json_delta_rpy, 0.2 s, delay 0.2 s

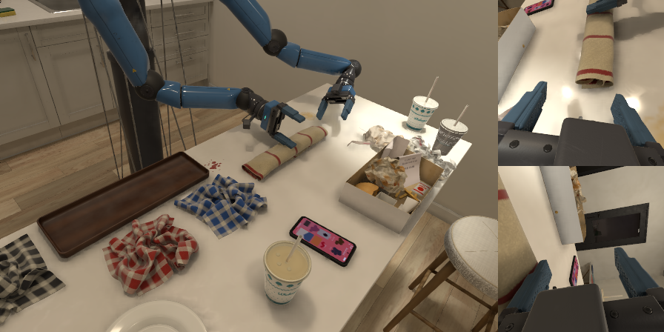R 605 120 1020, 99 -1 -10, 10 0 99, 92. L 595 374 983, 24 -82 -52, -91 0 -42, 94. Base. Camera 1044 -642 1560, -49 61 -63, 73 68 9

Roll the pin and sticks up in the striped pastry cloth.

{"right": {"grip": 1.00}}
